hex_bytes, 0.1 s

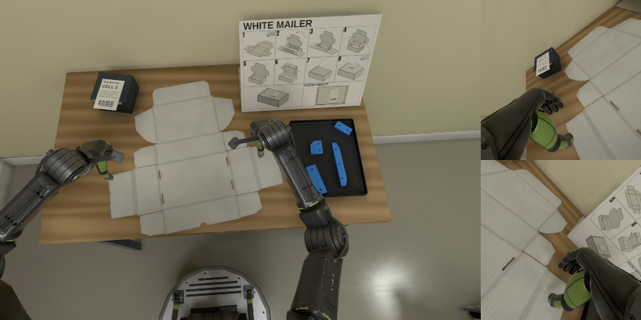R 58 897 392, 4 99 -17, -20 17 96, 54, tips 15 12 125, 21 82 125, 4 82 125, -12 83 122, -27 84 109. L -375 824 294, 3 99 -15, 19 -16 -97, 54, tips 15 -13 124, 21 -82 126, 4 -82 125, -12 -83 122, -27 -84 109. Base. Camera 938, 0 93 36, 100 0 0

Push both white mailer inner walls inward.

8008008008008008006D58008008008008008008008008008008008008008008008227BD8D67F18047EF6E0800800800800800800800800800800800800800800800800800800
